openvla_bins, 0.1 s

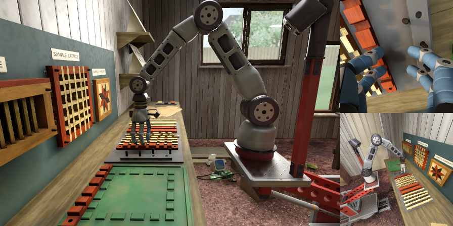R -129 122 888, 0 98 22, -26 21 -94, 36, tips 18 -26 147, 18 26 147, -18 26 146, -18 -26 147. Camera 1245, 0 -97 -23

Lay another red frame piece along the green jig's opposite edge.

132 126 137 129 115 125 74 128 128 128 128 128 128 128 128 128 128 128 128
